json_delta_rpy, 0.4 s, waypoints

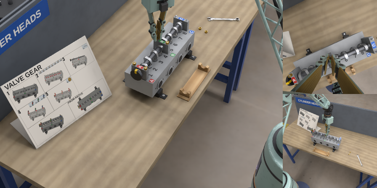R 763 -198 203, 0 0 -100, -54 -84 0, 11. Camera 59 1106 1438, 35 -58 -74, -86 -51 0

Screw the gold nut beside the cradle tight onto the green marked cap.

{"arm": {"position": {"x": -0.1, "y": -0.8, "z": 0.3}, "rotation": {"roll": 0.0, "pitch": 0.0, "yaw": -37.6}, "grip": 0.00}}
